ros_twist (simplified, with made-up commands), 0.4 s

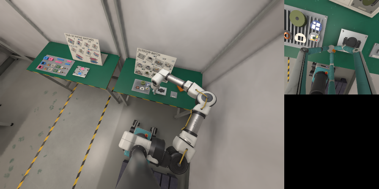R 561 45 806, 11 1 -99, -18 -98 -3, 21, tips 0 -17 199, 15 9 199, -13 9 199. Camera 128 16 1764, 33 13 -93, 35 -94 0

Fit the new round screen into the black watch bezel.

twist: {linear: {x: 0.056, y: -0.086, z: 0.000}, angular: {x: 0.05, y: 0.20, z: -1.31}}
gripper: {position: 0.006}
thumb: {thumb_x: 0.000, thumb_y: 0.000, thumb_z: 0.000}
index: {index_x: 0.000, index_y: 0.000, index_z: 0.000}
middle: {middle_x: 0.000, middle_y: 0.000, middle_z: 0.000}
